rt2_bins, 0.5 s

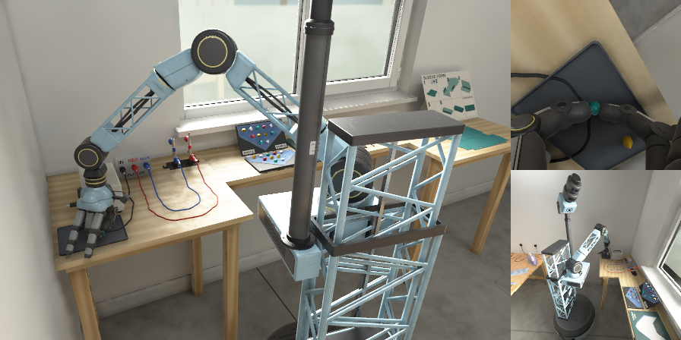R 322 704 12, -6 4 -100, -86 51 7, 8, tips 0 -18 158, 30 120 161, 0 14 160, -30 120 161. Base. Camera -785 579 773, 84 -29 -46, -31 -95 3

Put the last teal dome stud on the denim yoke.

0 143 98 158 142 119 125 255 128 130 127 128 118 135 128 125 127 128 121 133 128 128 128
